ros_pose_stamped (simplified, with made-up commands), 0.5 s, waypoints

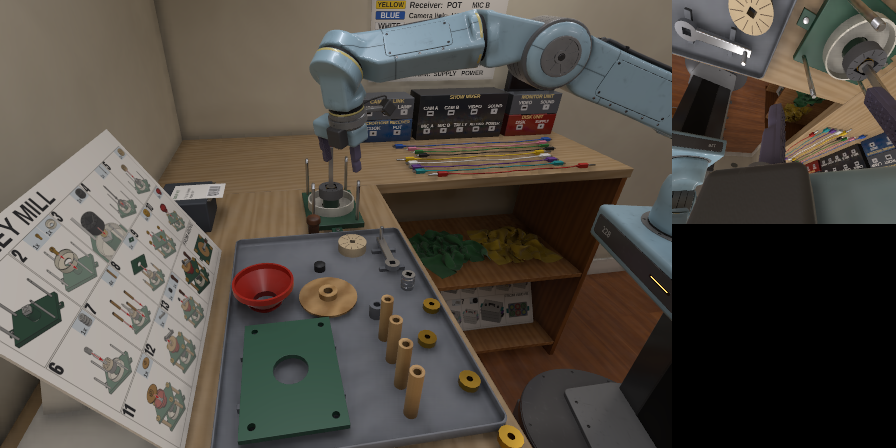R 737 11 176, -14 -19 -97, 79 -62 1, 69. Camera 710 713 451, 8 -86 -50, -100 -9 0
pose: {position: {x: 0.7368, y: 0.0106, z: 0.1759}, orientation: {x: 0.893, y: 0.433, z: -0.106, w: 0.058}}
gripper: {position: 0.0691}

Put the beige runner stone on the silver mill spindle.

pose: {position: {x: 0.7117, y: 0.0763, z: 0.1097}, orientation: {x: 0.765, y: 0.583, z: -0.216, w: 0.167}}
